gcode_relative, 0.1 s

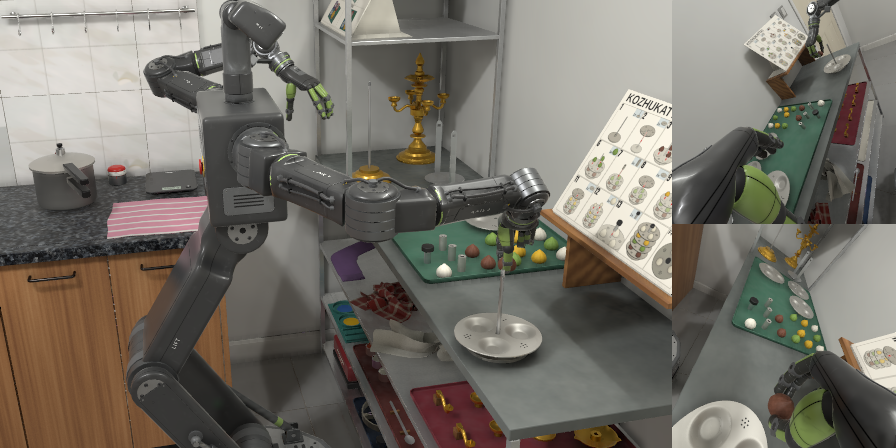R 504 -363 161, 0 3 -100, 36 93 3, 24, tips 15 26 124, 23 64 125, 7 67 124, -10 43 56, -22 42 51. L 230 343 313, 12 -11 -99, -72 67 -16, 96, tips 15 12 123, 21 -106 124, 4 -106 125, -13 -107 122, -28 -104 102. Base. Camera -121 -1633 800, 20 91 -37, 98 -22 -1

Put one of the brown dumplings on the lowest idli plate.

T1 G91 G1 X2.7 Y-13.8 Z-17.0 A0.2 B-0.3 C-0.8 S9.5
